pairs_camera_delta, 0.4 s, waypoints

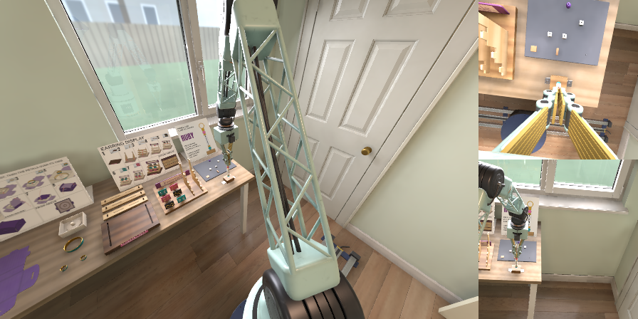R -73 14 1021, 0 80 60, 79 -37 49, 2. Base. Camera 790, 0 -80 -60

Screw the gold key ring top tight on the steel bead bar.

position x=+0 y=-1 z=+1 rotation rx=+0.0 ry=+14.3 rz=+10.8 grip=-2 | base forward=+0 left=+0 turn_left=+0.0
